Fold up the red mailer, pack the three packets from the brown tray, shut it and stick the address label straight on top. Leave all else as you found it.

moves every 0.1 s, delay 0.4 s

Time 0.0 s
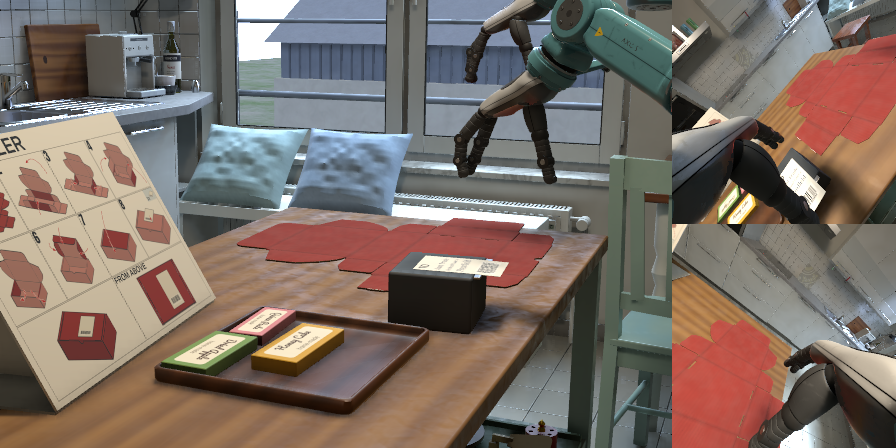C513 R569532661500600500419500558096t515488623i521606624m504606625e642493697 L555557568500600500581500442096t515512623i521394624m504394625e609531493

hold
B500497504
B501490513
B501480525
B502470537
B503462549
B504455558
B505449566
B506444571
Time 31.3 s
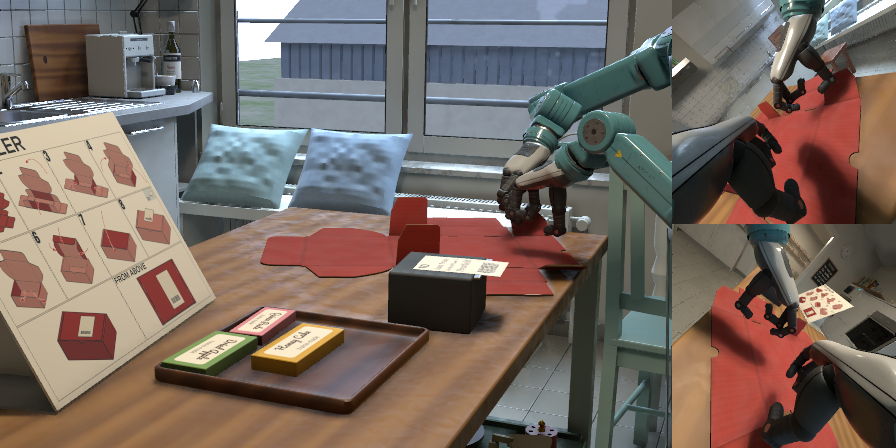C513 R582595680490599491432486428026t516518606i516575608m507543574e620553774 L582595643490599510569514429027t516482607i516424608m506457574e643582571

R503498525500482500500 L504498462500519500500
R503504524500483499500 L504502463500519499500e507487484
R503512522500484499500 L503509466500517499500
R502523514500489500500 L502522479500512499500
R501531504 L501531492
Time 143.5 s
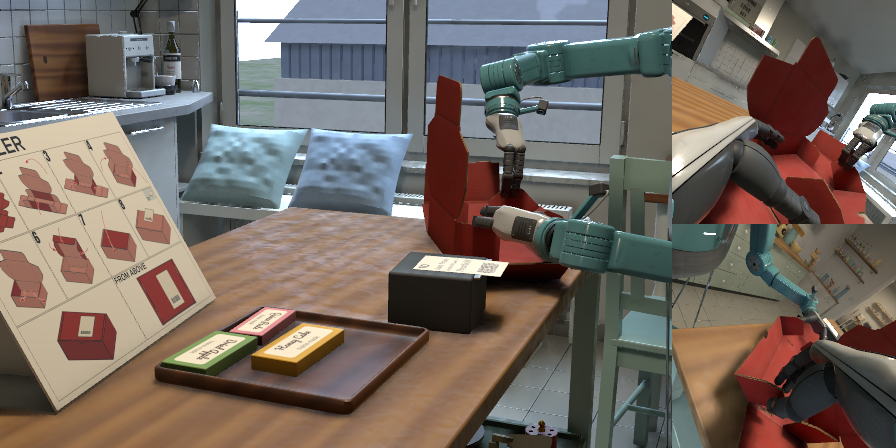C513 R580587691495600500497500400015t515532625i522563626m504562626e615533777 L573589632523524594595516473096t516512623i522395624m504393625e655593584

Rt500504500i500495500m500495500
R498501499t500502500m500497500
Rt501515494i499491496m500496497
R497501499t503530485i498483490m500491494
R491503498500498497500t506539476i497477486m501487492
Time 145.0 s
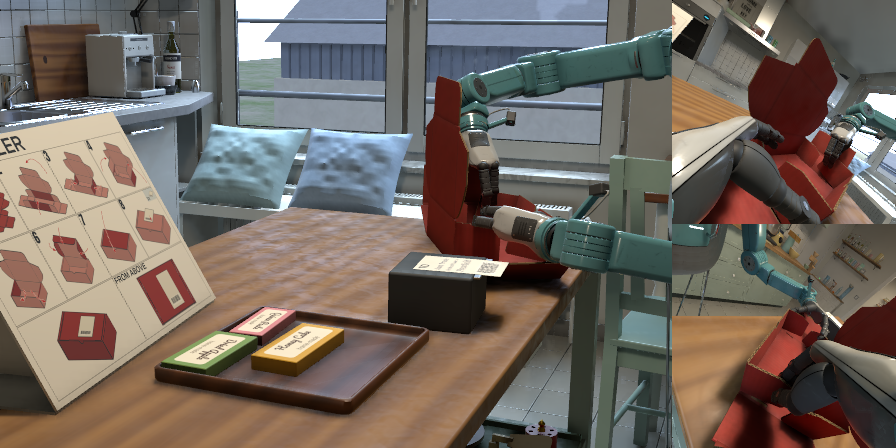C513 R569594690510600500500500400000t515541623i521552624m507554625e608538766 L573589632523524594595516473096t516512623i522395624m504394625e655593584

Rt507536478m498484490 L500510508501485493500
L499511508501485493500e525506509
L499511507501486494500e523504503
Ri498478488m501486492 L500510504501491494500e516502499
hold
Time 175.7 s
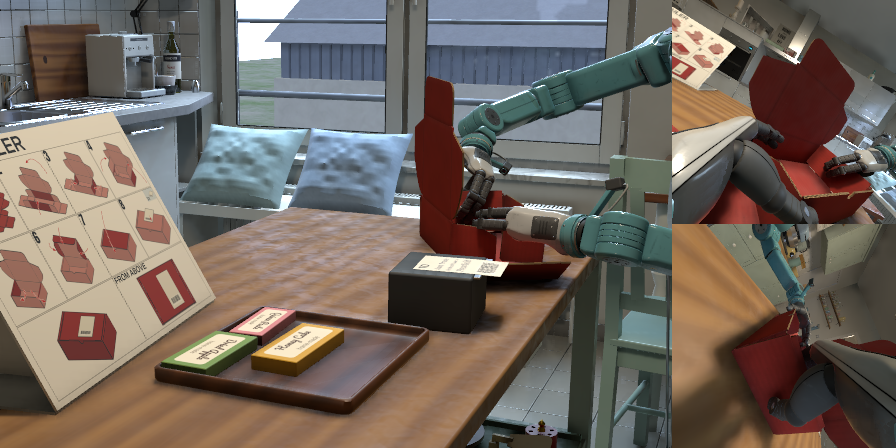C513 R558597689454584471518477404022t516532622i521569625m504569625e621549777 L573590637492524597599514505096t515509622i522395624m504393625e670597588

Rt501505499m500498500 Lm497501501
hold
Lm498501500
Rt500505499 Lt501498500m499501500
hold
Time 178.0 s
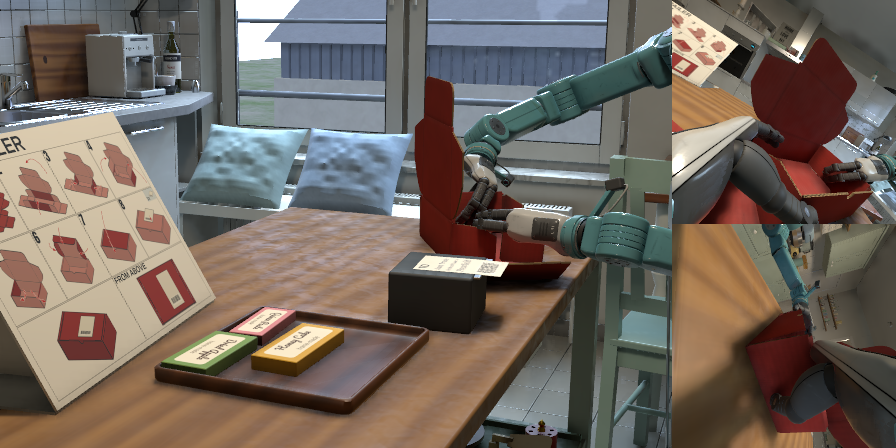C513 R559600689449580469520476405013t515536622i521563625m504565624e623552777 L573590637492523597599512505096t516508622i522395624m507394625e671597588

hold
hold
Rt501504499i499493498m500497500
Lm503498499
Rt501504500i500496499 Lm506497499
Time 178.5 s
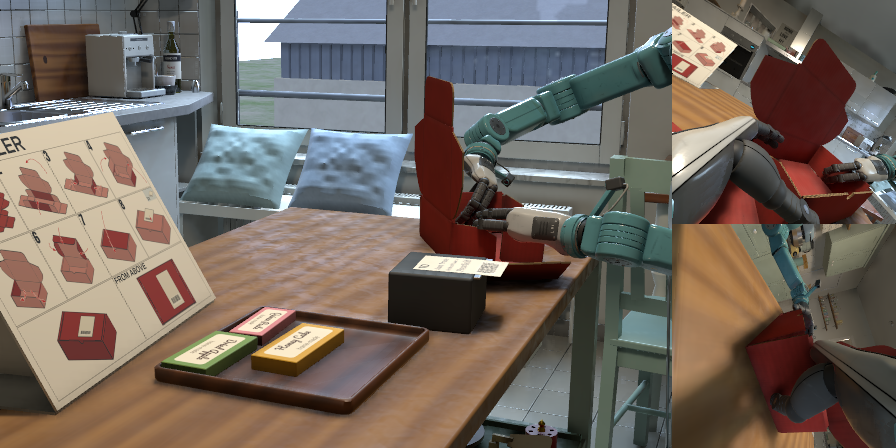C513 R559600689449581470519476405012t515537622i521563625m504564624e623552777 L573590637492523597599513505096t515514622i522395624m505394625e671597588

Rm500499500 Lm506497499
R499513501t501505499i500495499m500498500 Lt499499500m504498500
Rt501506498i499494498
Rm500498499
hold
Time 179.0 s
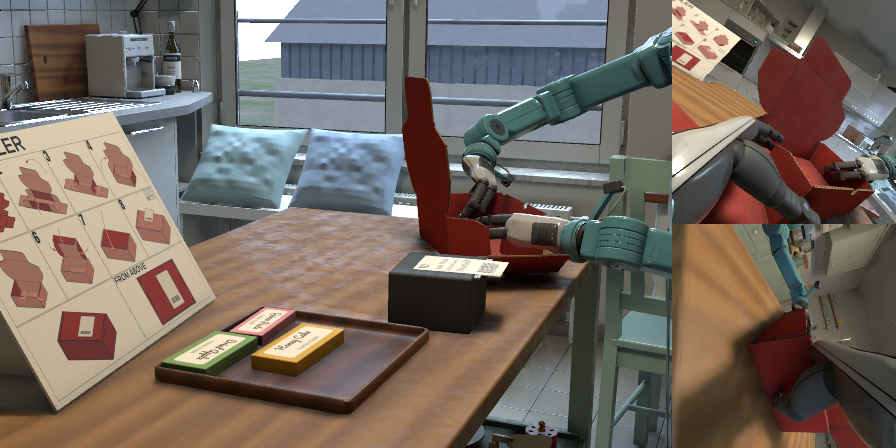C513 R559601690450581470519477405007t515538622i521559624m504561624e623552777 L573592637493522597600509505096t516513623i521395624m501395625e671597588

hold
Lt500501500
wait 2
Rt501507498i500494498m500498500
Rt502514495i500489496m500496499 Lt501499501
Rt503518493i500486495m500494498
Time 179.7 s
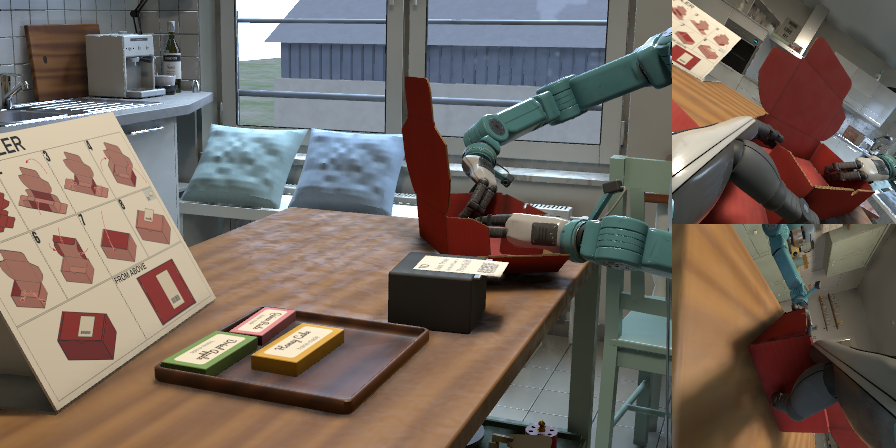C513 R559601690450581470520477405006t515538622i520558624m504560624e623552777 L573592637493522597600508505096t515513623i521395624m504393625e671597588

Rt503517493i499487495m500495498 Lt500498501
R499515501t502515494 Lt500499500
R499516501t502513495i499490496m501497498 Lt499500500
R499516501t502511496i500491497m501497499 Lt500501500
R499517501t502510497i500492497m500498499 Lt500501500
Rt502509497
hold
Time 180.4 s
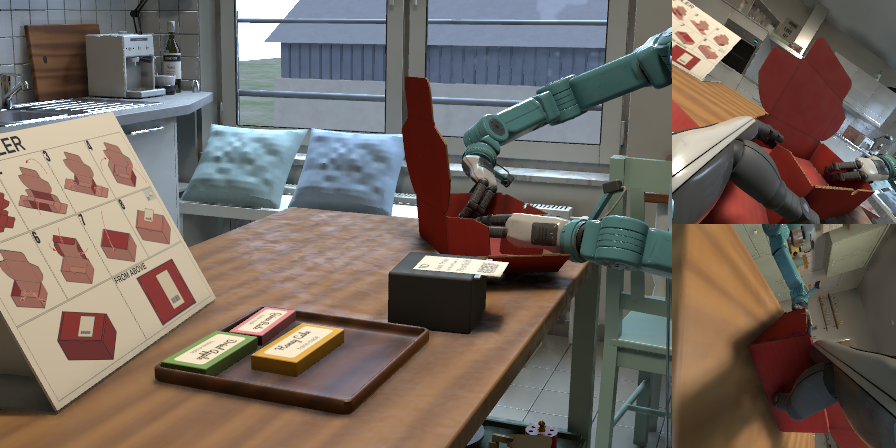C513 R559601690450581470519477405004t515539622i520557624m504559624e623552777 L573592637493522597600508505096t515511623i521395624m504393625e671597588

Rt502508498i500493498
Lt500499500
hold
Rt502507498m500498500
Rt502506498i500494498m500499500
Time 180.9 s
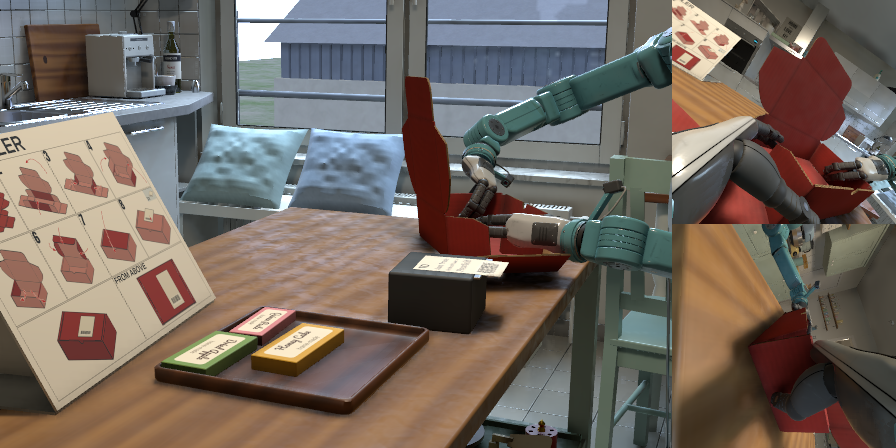C513 R559601690450581470519476405005t515538623i521558625m504559624e623552777 L573592637493522597600508505096t515513623i521395624m504393625e671597588

hold
Rt501504499i500495499
hold
Ri499496498 Lt501496501
Rt501503500m501500500 Lt502493501
Rt501502500i500497499
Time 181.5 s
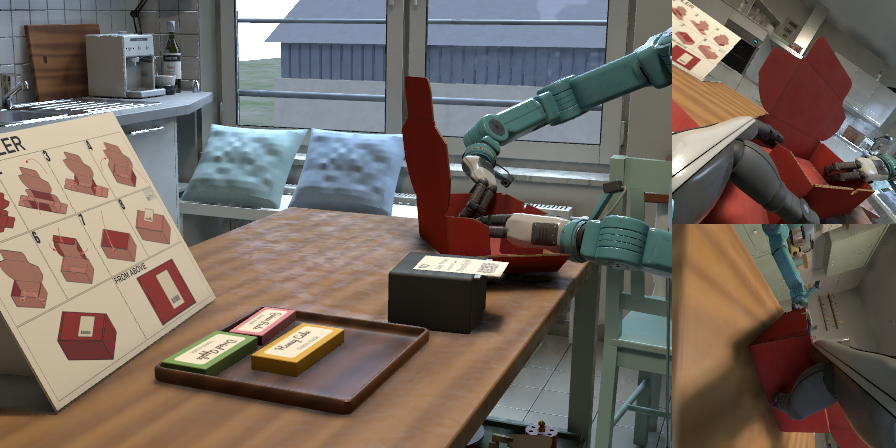C513 R559601690450581470519476405005t515538623i521558625m504559625e623552777 L573592637493522597600508505096t515512623i521395624m504393625e671597588

Rt501504499i500496499 Lt501493501
Rt501503499 Lt501490501
Rt501502499i500497499 Lt502487502
Ri500498499 Lt502487501
Lt501489501
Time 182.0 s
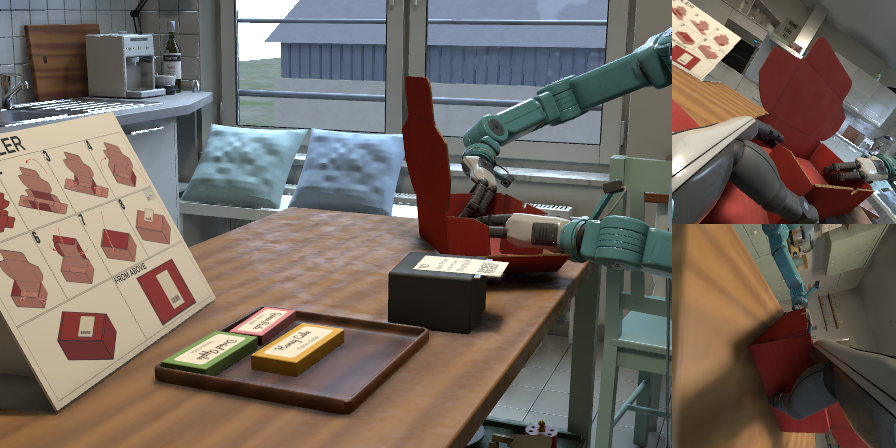C513 R559601690450581470519476405007t514537624i521558625m505560625e623552777 L573592637493522597600508505096t517506624i521395624m504393625e671597588

Rt501505499i500496499 Lt500493501
Rt502508497i499495498m499498499 Lt500496501
Rt502510497i499494498
Rt502509497 Lt500499500
Rt502510497 Lt499503500
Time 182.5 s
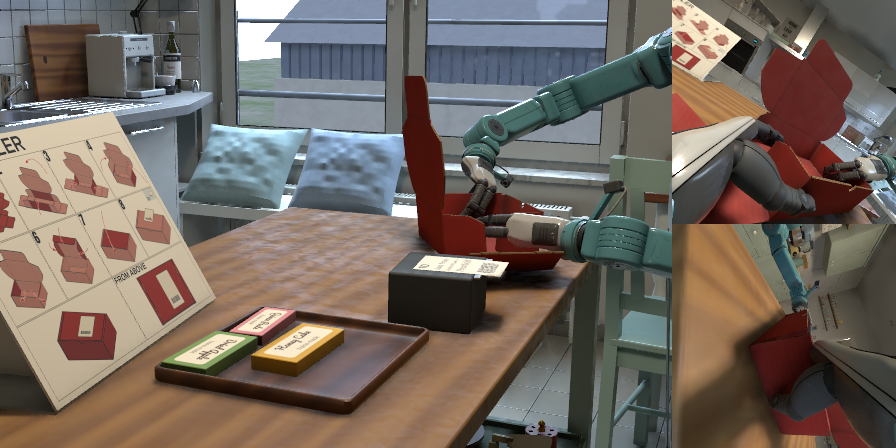C513 R558601690450581470519476405007t514536623i521557624m505560625e623553777 L573592637493522597600508505088t518497625i521395624m504393625e671597588

Rt502509498 Lt499505499
R500513500t501504499i500498499 Lt498507499
R500509500t500499500i500501500m500501500 Lt499502499
R499505500i500501500 Lt500498500
R499502500t500498500i500502500m500502500
R499498500t500498500i500502500m500503500 Lt501497500
R500496500t500496500i500504500m500504500
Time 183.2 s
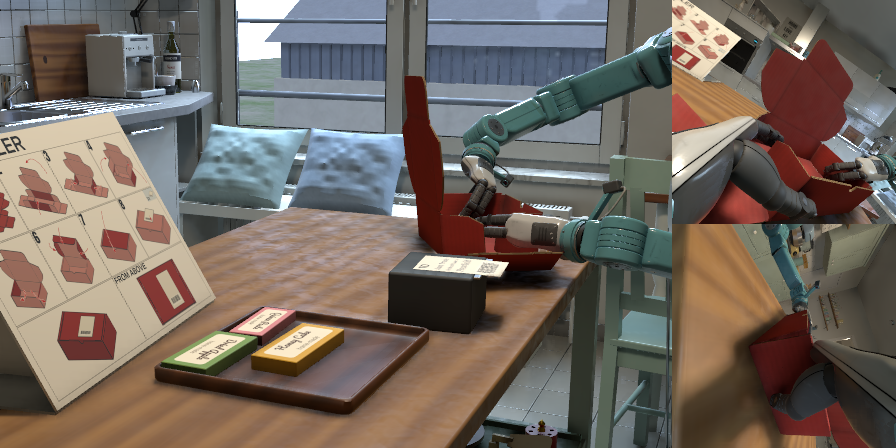C513 R558601690450581470519477405007t514536623i521558624m504559624e623552777 L573592637493522597600508505094t517503624i521395624m504393625e671597588

R500494500t500494500i500507500m500506500
R500492500t501494501i500507501m500505501
R500494499 Lt500501500
Ri501501500m500502501
Rt500499500i501500500
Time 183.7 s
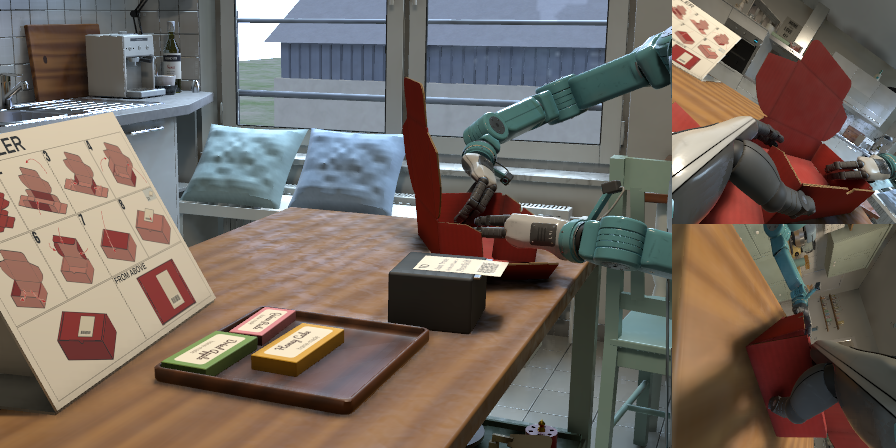C513 R558599690449580470520478405018t514531624i521563625m504564624e624551778 L572592637493522597600508505090t517499624i521395624m504393625e671597588

R500500500 L500501500
Ri500499500
hold
hold
R501500501t500501500i500498499
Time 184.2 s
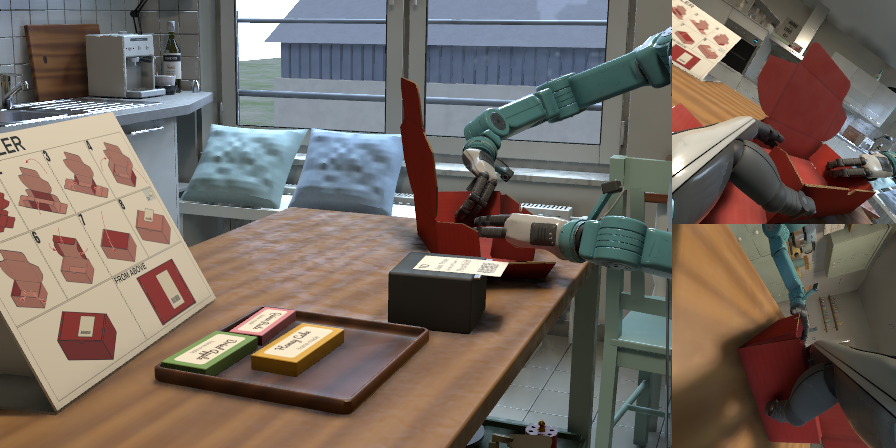C513 R558598690448580470521477405028t515526625i521569626m504567625e624551778 L572592637493522597600508505091t517500624i521395624m504393625e671597588

R502500501
hold
Ri500498500
hold
Lt500499501
Ri499498500 Lt499500501
Lt499506500
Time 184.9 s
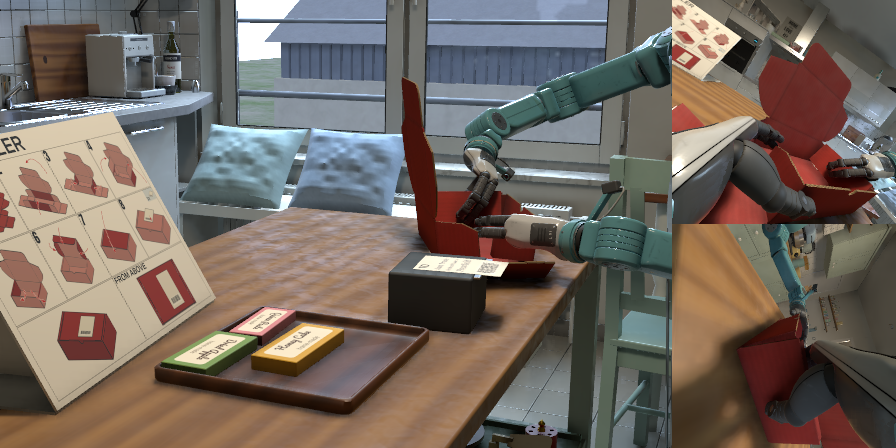C513 R559598690448580470521477405027t515525625i521568625m504567625e624551779 L572592637493522597600508505091t517500624i521395624m504393625e671597588

Rt500502499 Lt499509499
Lt499510498
Lt498511497
Lt498512496
hold
Ri501498499 Lt499507497
Rt499502500 Lt499506497
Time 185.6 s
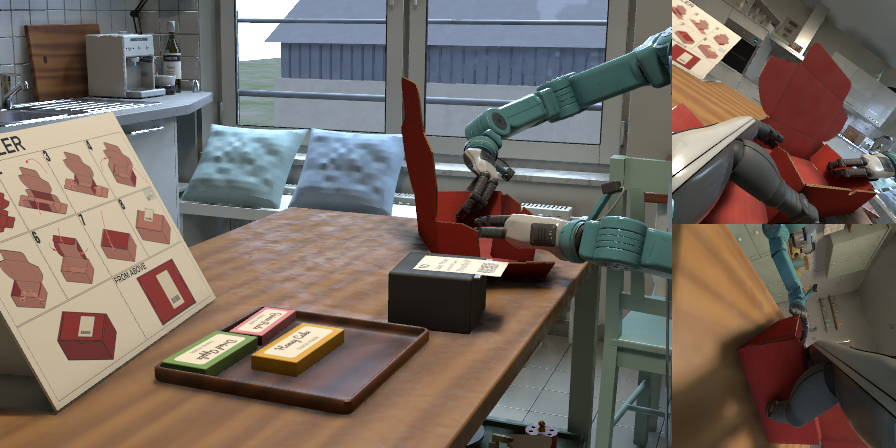C513 R559598690448580470521477405027t515526624i521568626m504567625e624551779 L572592637493522597600508505096t516510624i521395624m504393625e671597588

hold
Lt500502499
hold
Rt500502500 L500498500
L502489500
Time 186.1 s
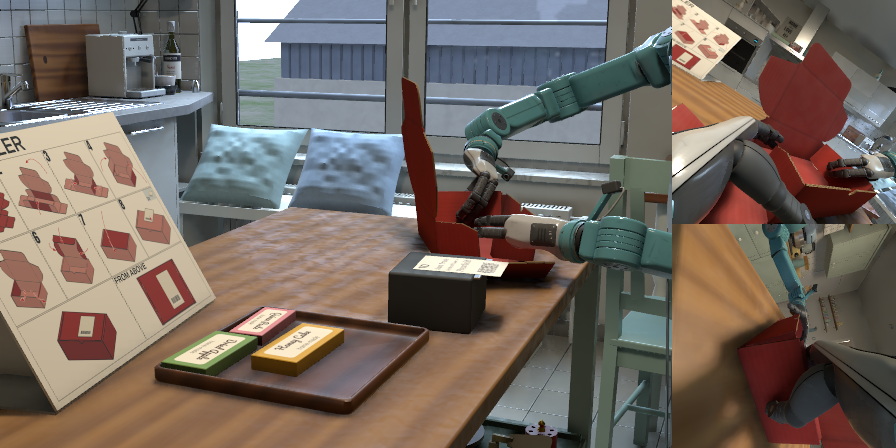C513 R559598690448580470521477405027t515526624i521567625m504567625e624551779 L572592637493522597600508505096t514523618i521395624m504393625e671597588

L503481500
L498480497t500499500
Ri499498500 L490483495
L484488493500501500500t500499501
L482494492t500498501
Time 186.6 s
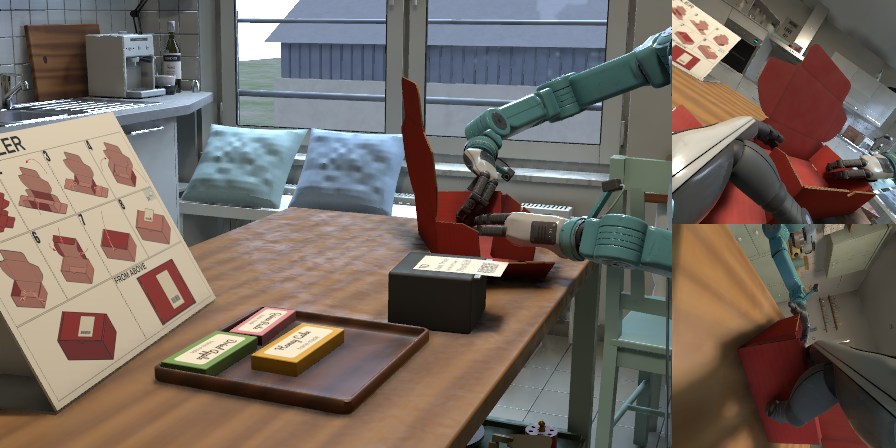C513 R559598690448580470521477405026t515526624i522567625m504567625e624551779 L573589637493522597600508505096t514524618i521395624m504393625e671597587

Rt500502500i500499500 L483501493500501499500
L486505496t500502499
Rt500503500 L492505498500500500500t500501500
hold
Lt500501500
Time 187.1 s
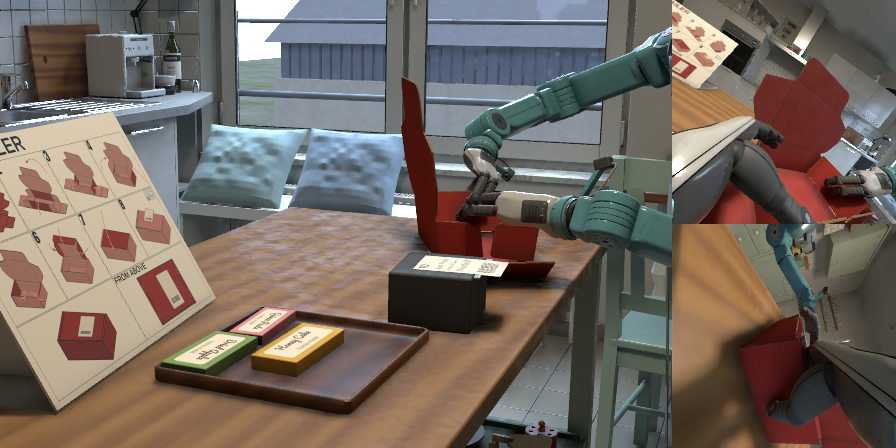C513 R559598690448580470521477405026t515526625i521567625m504567625e624551779 L567582634494522597600508504096t514521620i522395624m504393625e662595585

Rt500502499 Lt500503499
Lt500503499
L500501500500501500500t500503499
L500504497500507500500t500503499
L500507494500511500500
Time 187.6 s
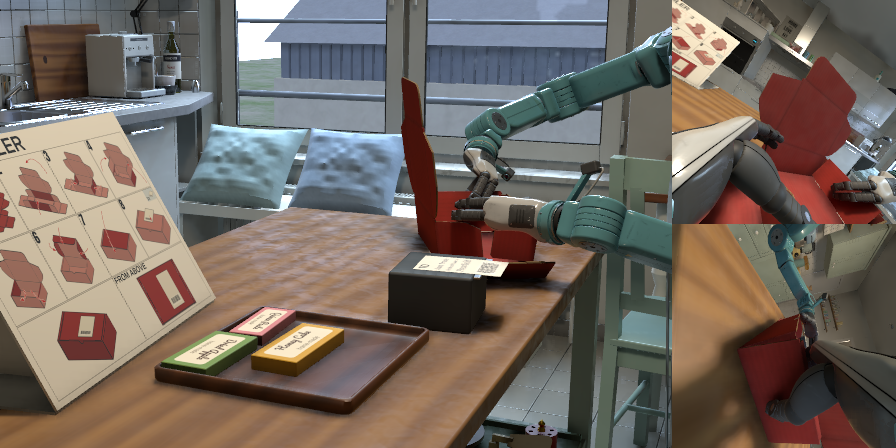C513 R559598690448580470521477405026t515526625i521568626m504567625e624551779 L564584633495522597600508504096t514520620i521395624m504393625e660595585

L501509494500509500500t500502499
Ri501498499 L502510497500506500500
L503511501500505499500t499502499
L504511503500504499500m498501500
Rt501501500 L504512505499504498500
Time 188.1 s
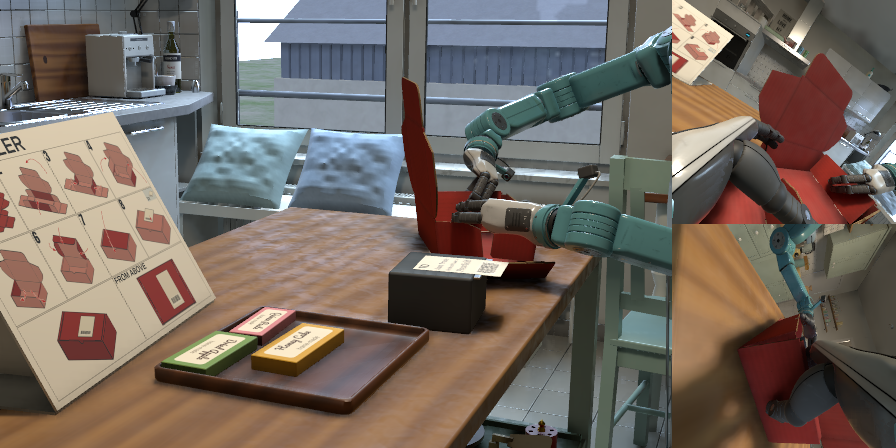C513 R559598690448580470521477405026t515526624i521568626m504567625e624551779 L564586632505521598599508494096t515521620i521395624m505393625e656593583

L504513506499505497500t500501499
Ri499499500 L503513507499505497500
L502513508
L501512509500497495500t500497501m496500500
L501512511500490495500t500497502
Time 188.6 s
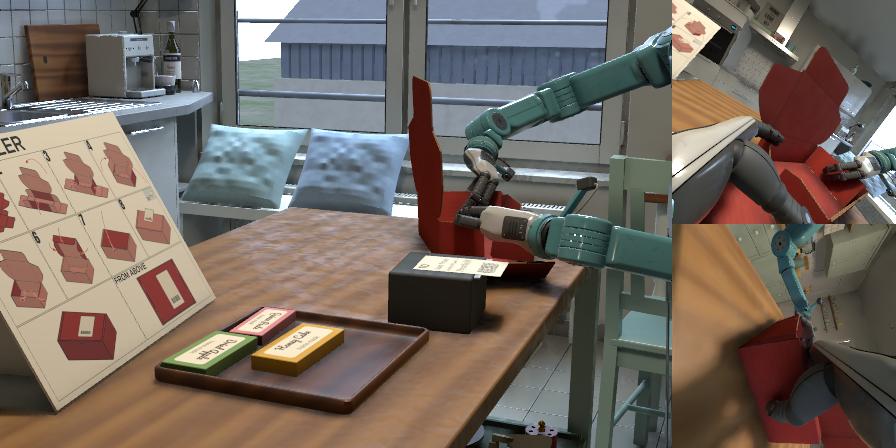C513 R559598690448580470521477405026t515526624i522567625m504567625e624551779 L566589632512522597598511485096t514523619i522395624m511392625e655592583

L500511511499484495500t500497502
L500510510499484494500m493502501
L500509506500490494500t500502499
Rt500502499 Lt501500500m496501501
Lt501499501
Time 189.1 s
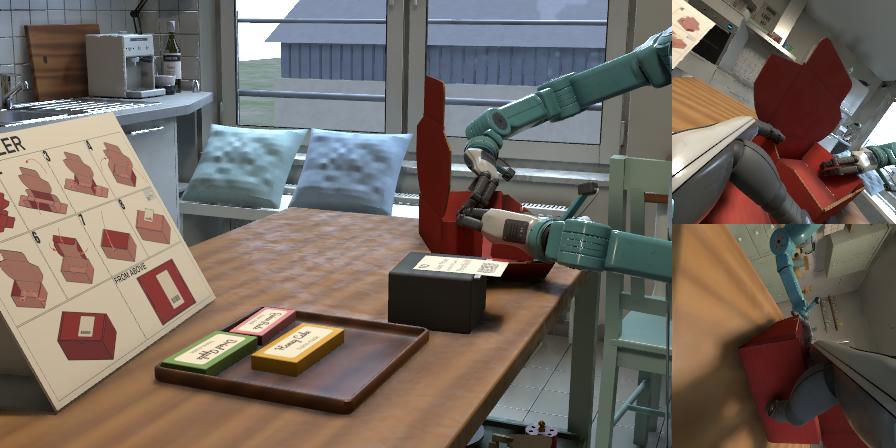C513 R559598690448580470521477405026t515526624i521568625m504567625e624551779 L567590637506521598599513492096t514522619i525394624m515391624e660595587

hold
Rt500503500
Lt501499501
hold
hold
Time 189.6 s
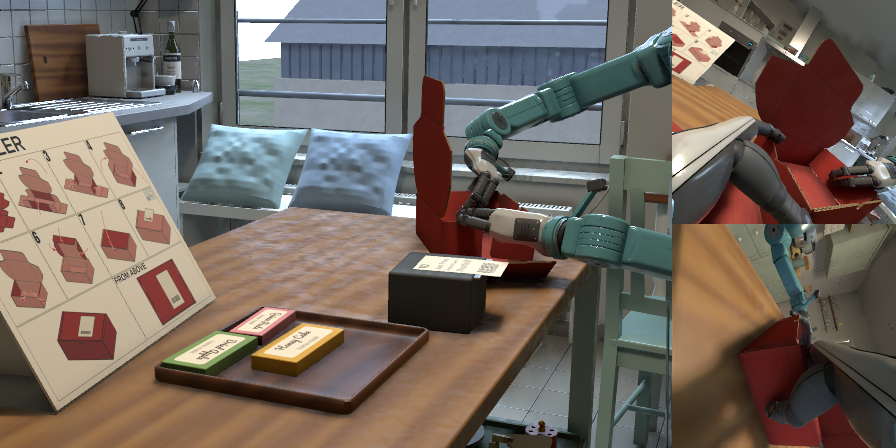C513 R559597690448580470521477405027t515525624i521567625m504567625e624551779 L567590638494522597599512503096t514522619i525394624m516390624e664596589

Rt501504499
Ri501499500 Lt501492503
Lt502491504
Lm497501500
Lt501495502
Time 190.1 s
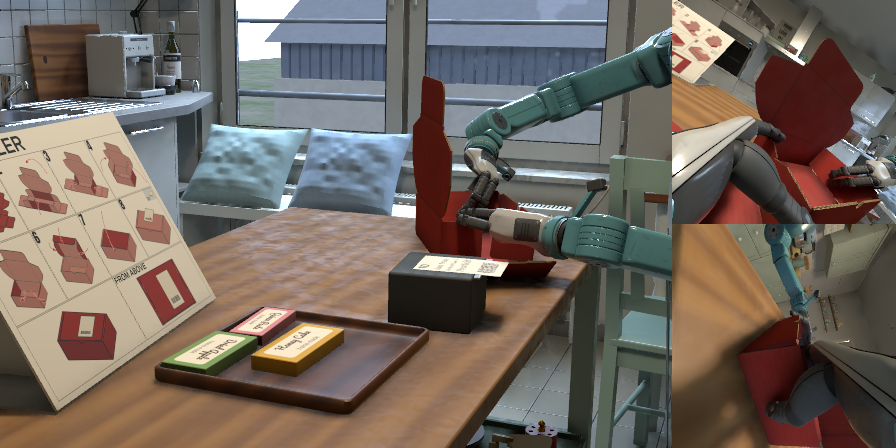C513 R559597690448580470521477405027t515525625i521567625m504567625e624551779 L567590639494522597599512503096t514523619i526394624m516390624e664596589

Lm497501501
hold
Ri499500500
hold
Rt501504500
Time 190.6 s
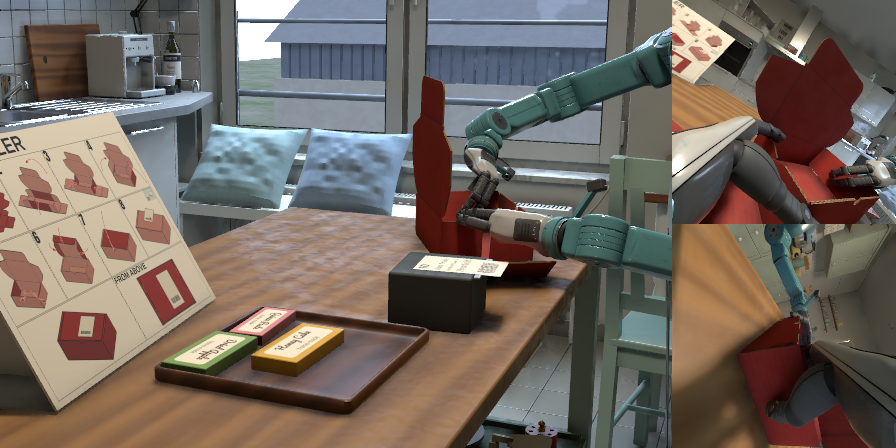C513 R559597690448580470521477405027t515525624i522567625m504567625e624551779 L567591638494522597599512503096t515519620i526394623m517390623e664596589

hold
Ri500499500
Rt501505499
hold
Rt501504499m500497500
R499502501t500502500m500495500
R500502503
R500502503t500501500m500495500
R499503503t501504499i500497499m501499499
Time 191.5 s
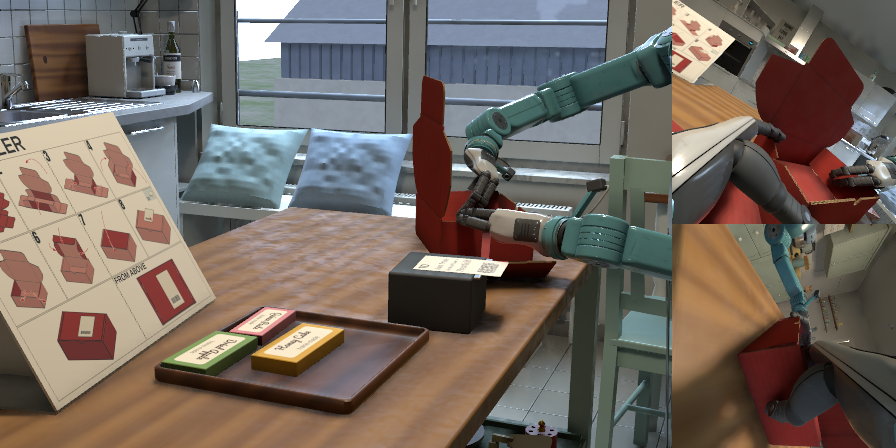C513 R559597690448580470521477405027t515526625i521568626m504567625e624551779 L567591639494522597599512503096t514519620i526394623m517390624e664596589

R498503504t501508498i500495499m501499499
R498503504t501507498
R498502503t500503499
R498503501t500502499m500498499
R498505500t500503499i500497499
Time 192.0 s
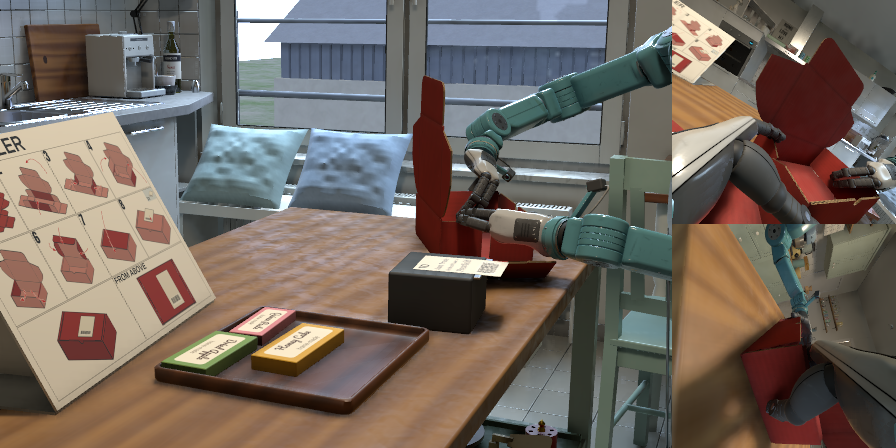C513 R559598692448580470521477405019t515530624i521565625m504563625e625551779 L567591638494522597599512503096t515519620i526394623m517390624e664596589

R499507500
R499508500t500503500m500498500e499500499
R499509500
R499510500t501504500i500498500
R499512500t501505499i500497500
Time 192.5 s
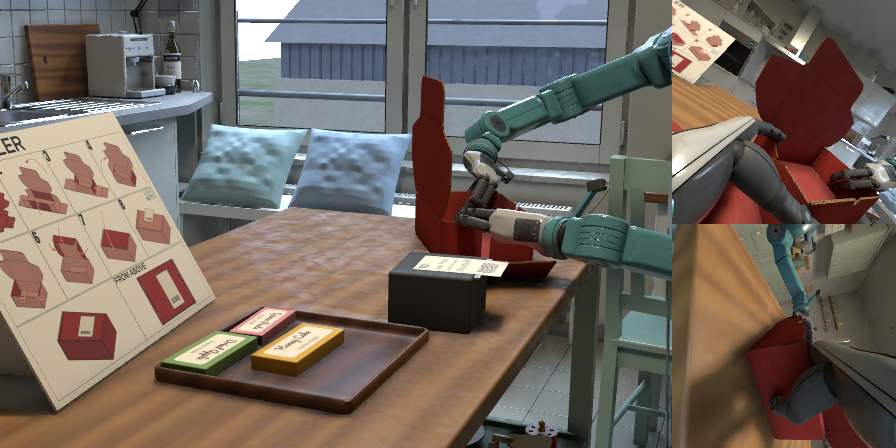C513 R559600692448580470521477405013t515534622i521562624m504562624e625552779 L567591639494522597599512503096t515519620i526394623m517390624e664596589

R499513500t502506498i500497499m500499499
R499513500t501507498i500495499m500497499
hold
R499513500
hold
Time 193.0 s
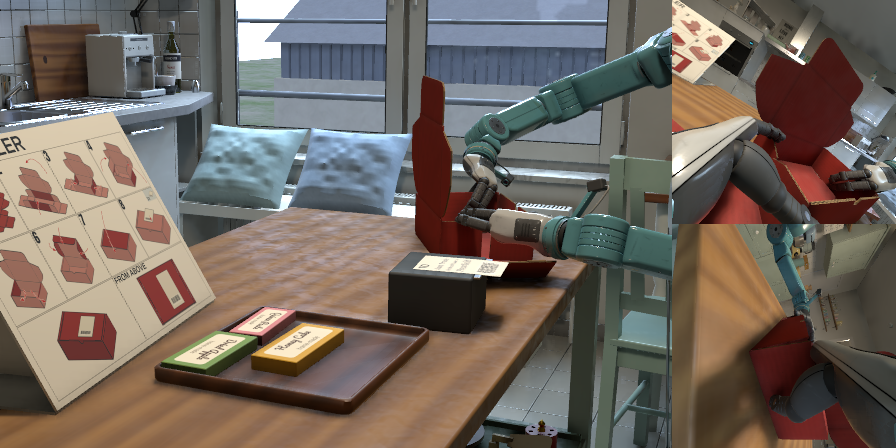C513 R559601692449580470520477405010t515535623i521560624m504561624e625552779 L567591639494522597599512503096t514519620i526393623m517390624e664596589

hold
Rt502512497i500493498m500496499 L498508501
Rt504523491i499486494m500492497
Rt505531485i499481491m500489495
R499514500t505529486i499482492m500490496
R499515500t505528487
R499516500t505526488i499486494
Rt504523490i499488495m501494497
R499517500t504520492i500490496m501495498
R499518500t503517494i500492497m501496498
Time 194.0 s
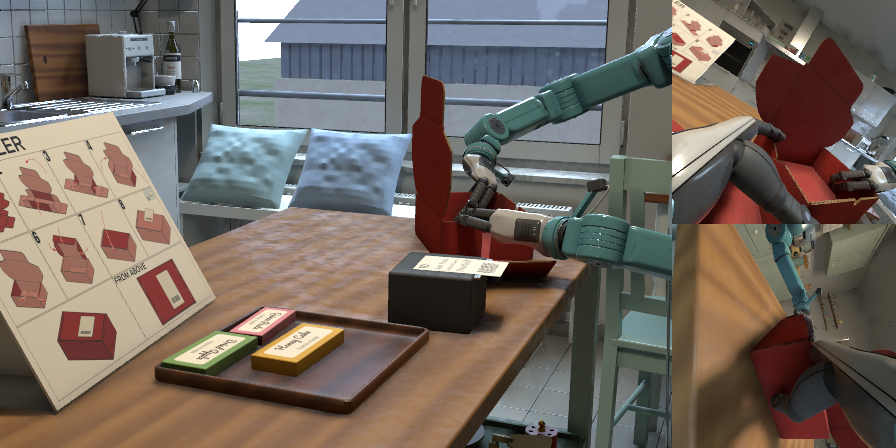C513 R559601692449581470519477405005t514537622i521556623m504557624e625552779 L567591639494522597599512503096t514519620i526393623m517390624e664596589

Rt503515495i500493498m500496499
Rt503514495i500494498m500497499
Rt503513496
Rt503512496i500495498
Rt503511497m500497499
hold
Rt503513496
hold
Rt502509497i500496499m500498499
Rt501503500i500499500m500499500
Rt500499500i500501500m500501500
Ri500500499
R499518500
Ri500499500m500499500
Rt502500501i500505502m500501501
Rt502504499i500502501m500500501
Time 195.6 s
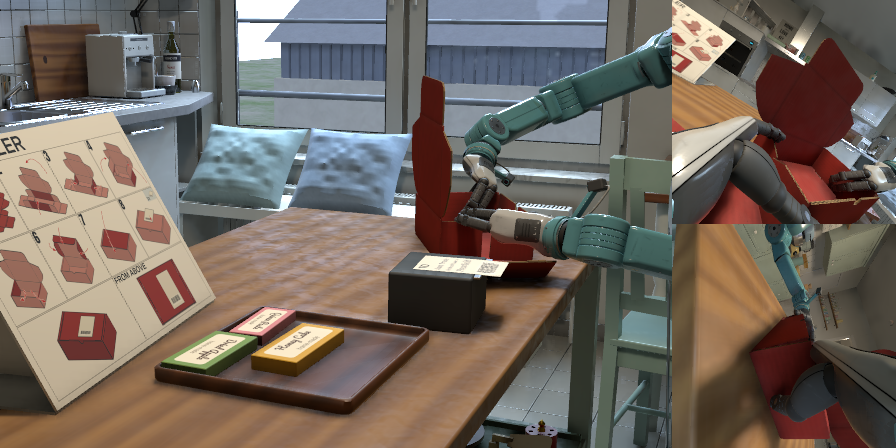C513 R559601692450581470519476405009t513534623i521558624m504558624e625552779 L567591639494522597599512503096t514519620i526393623m517390624e664596589

Rt503510497i499498499m500498499
Rt502509498m500498499
Rt502505499i500499500
Rt502507498i500499500
R499514500t503515495i500495498m500497498
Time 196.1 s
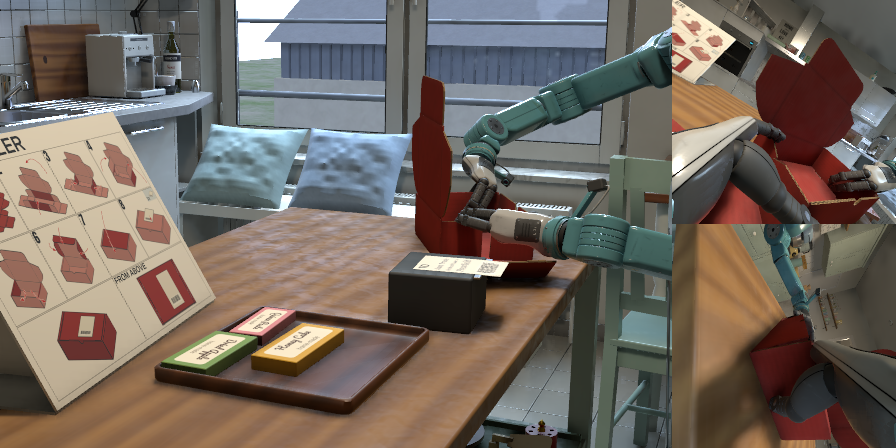C513 R559601692450581469519476405011t514534624i521561625m504559625e625552779 L567591639494522597599512503096t514519620i526393623m517390624e664596589

R499510500t503518493i500492497m500496498
R499507500t503518494m500495498
R499504500501499503500
R499503499505499504500
R499504498509499504500t502515494i499494498m501496498
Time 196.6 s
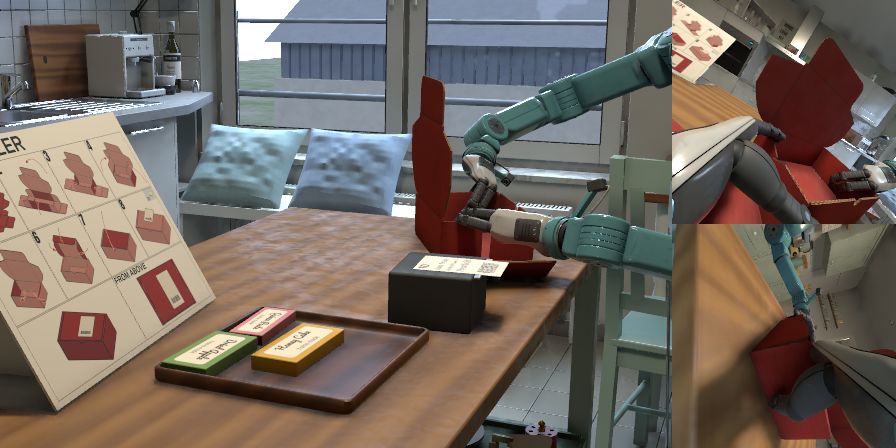C513 R559601692450581470519477405007t514535623i521557623m504558624e625552779 L567591639494522597599512503096t514519620i526393623m517390624e664596589

R499506497t501512496i499496499m501497499
R500510497503500502500t500508497i500498499m500498499
R500512498t500507498i500498500
R500514498t500506498i500499500m500499500
hold
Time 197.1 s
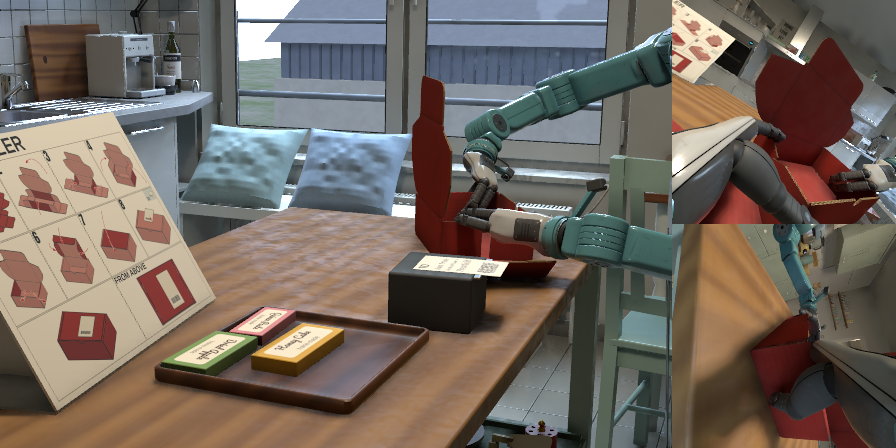C513 R559601693449583477520485403005t516537623i521557623m504557624e622549778 L567591639494522597599511503096t514519620i526393623m517390624e664596589

R499514499t501505498i500501500
Rt501505499
Rm500500499
Rt501507498i500499499m500499499
Rt501505499i500499500m500499500
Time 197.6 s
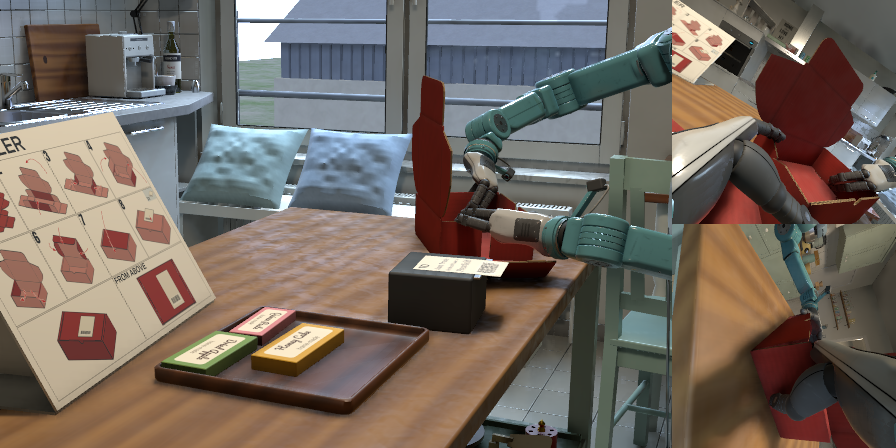C513 R559601692449583477520485403006t515536623i521558624m504557625e622549778 L567591639494522597599511503096t514519620i526393623m517390624e664596589

Rt500501499m500499500
Rt500499500i500501500m500500501
R499515499i500501500m500501500
hold
R499516499i500499500
R499517499i500498500
hold
R499518500
Rt501502500i500499500
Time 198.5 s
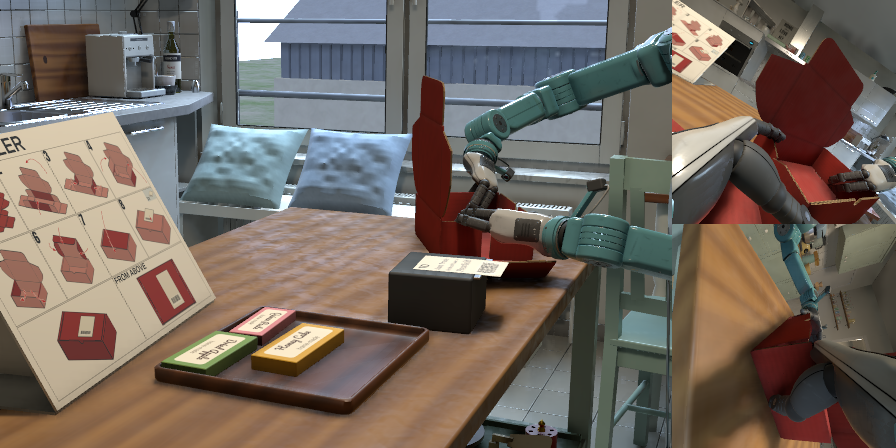C513 R559601692449583477520485403010t515534624i521559624m504558625e622549778 L567591639494522597599511503096t514519620i526393623m517390624e664596589

hold
Rt501503499
hold
Ri500499499
Ri500498499
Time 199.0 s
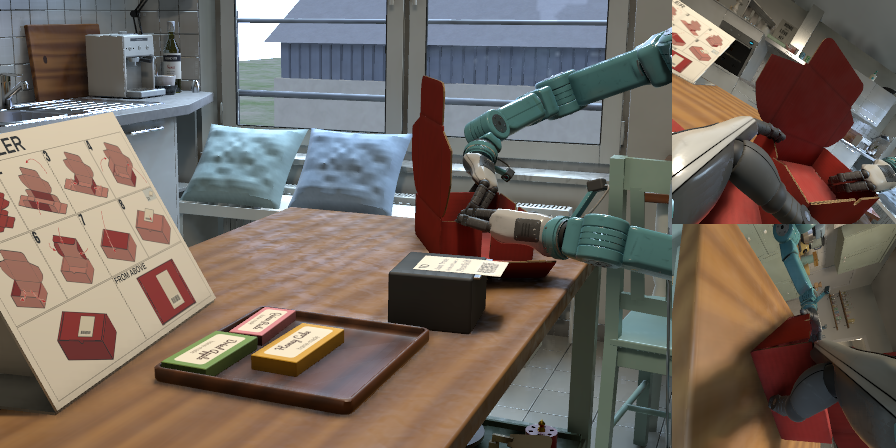C513 R559601692450583476520484403009t515534624i521557624m504558625e622549778 L567591639494522597599511503096t514519620i526393623m517390624e664596589

Rt501503499
hold
hold
R499518500t501504499
R499519500
R499520500
hold
R499520500
Ri500498500
Rt501505499
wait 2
R499519500m500499500
R499516500t501499500i499505500m500506500
R499511500t502496500i499509500m500509500
R499506500t502494500i500510501
R499502500t501494500i501506501e500496502
R499499499t499495501e500495502
R499495499m500501501e500495502
R499493500
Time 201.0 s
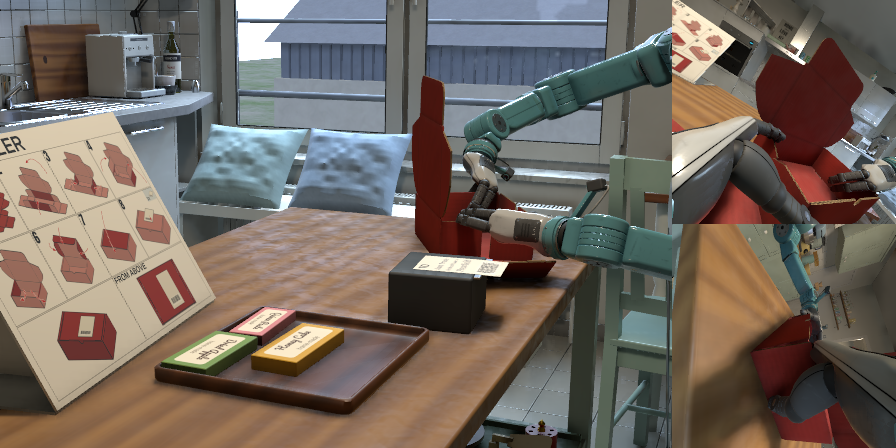C513 R559601692450583477520485403020t516531624i520565624m504566625e622549778 L567591639494522597599512503096t514519620i526393623m517390624e664596589

R498492500
hold
R499499500
hold
hold
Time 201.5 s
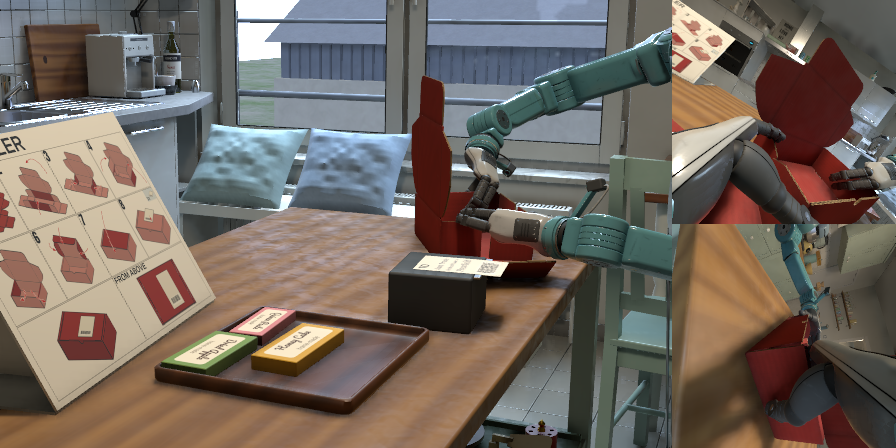C513 R559598692448582478520487403027t516526625i521567625m504568626e622547779 L567591639494522597599512503096t514519620i526393623m517390624e664596589

hold
hold
R498502500
hold
R498502500
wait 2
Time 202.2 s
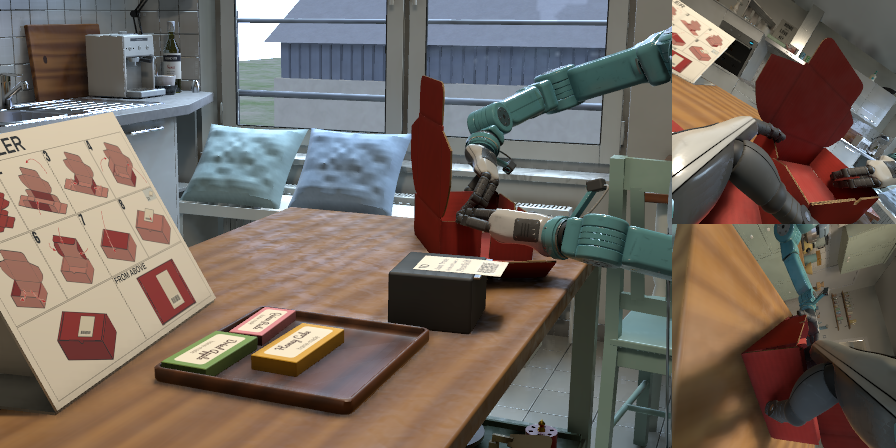C513 R559597692447582478520487403027t515526625i521568625m504568626e622546779 L567591639494522597599512503096t514519620i526393623m517390624e664596589

R500503498t500505500i499500500m500496500
R500504496t500507500i500501500m500494500
R500504497m500494500
R499504501t500501500
R499505502t500506498i500497499m500499499
R498506503t501510497i500494499m500498498
R498506502t501512496i500492498m500497498
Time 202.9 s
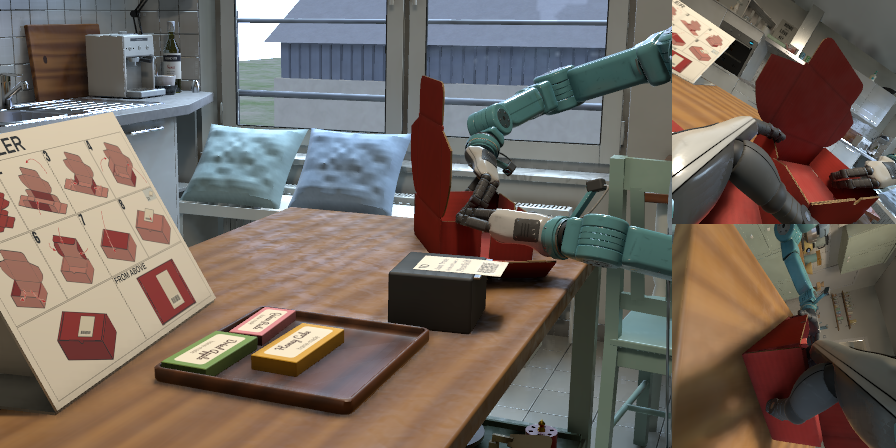C513 R559598691447582478520487403022t515529625i521569625m504564626e622547778 L567591639494522597599512503096t514519620i526393623m517390624e664596589

R499506501
R499506499t502507498m500496499
R500507499i500499500
R500507499
R500507499i500499500m500499500
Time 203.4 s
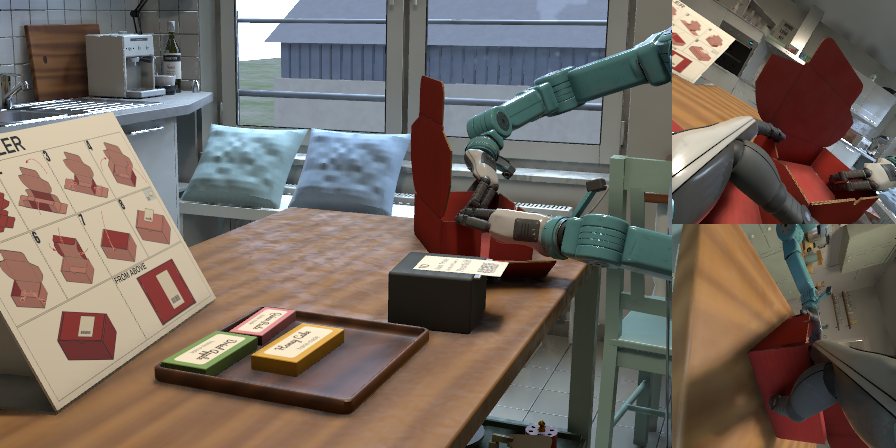C513 R559600692447582478520487403011t514536623i521562624m504561624e622548779 L567591639494522597599512503096t515519620i526393623m517390624e664596589

R499507499500499500500i500498500
Rt503507499
Rm500498500
hold
Rt503511496i499496499m500497499
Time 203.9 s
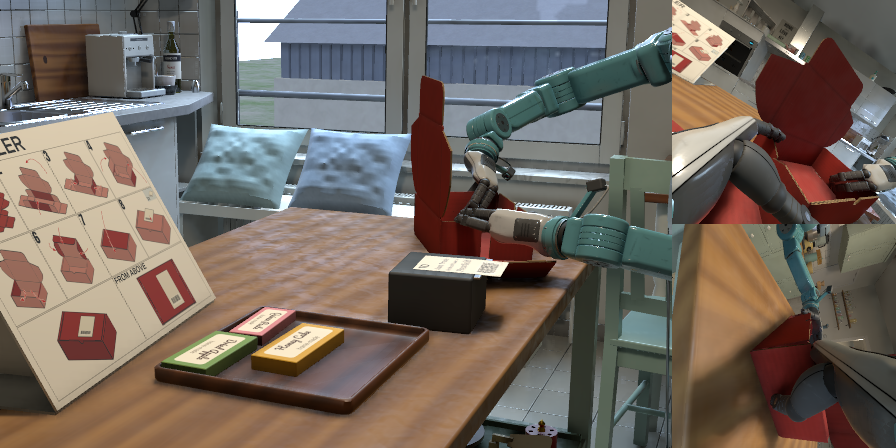C513 R559601693448582478520487403008t514537623i521561624m504559624e622548778 L567591639494522597599512503096t515519620i526393623m517390624e664596589

Rt505523490i499488496m500493497
Rt507534481i499481491m501490495
Rt507534481
Rt507535481i499482491m501489495
hold
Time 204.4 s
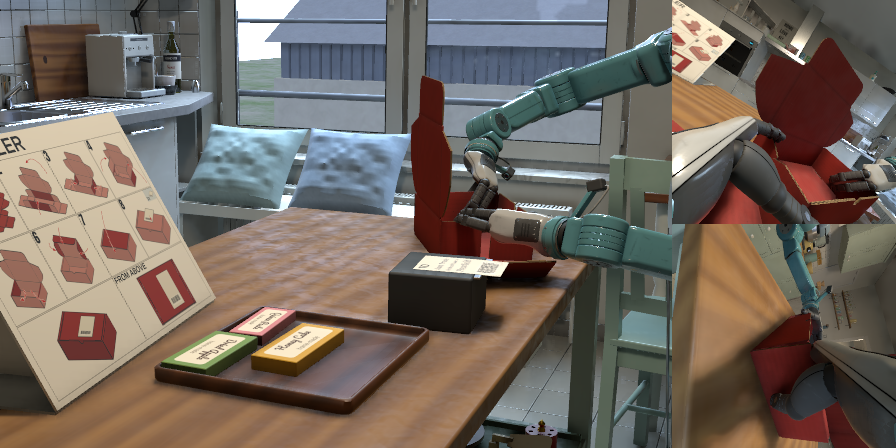C513 R559601693448582478520487403005t515537623i521558623m504558624e622548778 L567591639494522597599512503096t515519620i526393623m517390624e664596589

Ri502481491
R499508498
R499509498
R500511498
R500512498
